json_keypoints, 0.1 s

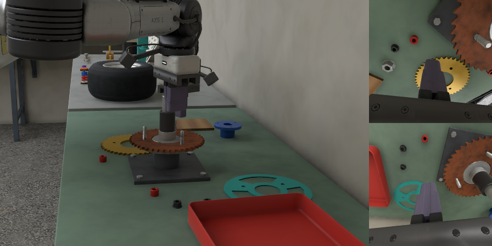R 469 -264 186, 0 2 -100, -46 89 2, 0. L 491 -14 108, 1 -4 -100, -80 -60 1, 0. Base. Camera 419 -1238 418, 7 96 -27, 100 -6 3
{"right": {"points": [469.5, -266.2, 305.7, 473.7, -273.0, 185.6, 464.5, -255.2, 185.9]}, "left": {"points": [489.1, -9.4, 228.3, 482.5, -20.0, 108.6, 498.5, -8.0, 108.3]}, "base": [0.0, 0.0, 0.000]}

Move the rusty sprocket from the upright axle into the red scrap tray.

{"right": {"points": [461.2, -250.1, 272.7, 462.2, -256.5, 152.5, 459.8, -236.6, 153.0]}, "left": {"points": [473.9, -23.0, 241.4, 470.6, -35.5, 121.7, 479.7, -17.7, 121.2]}, "base": [0.0, 0.2, 0.000]}
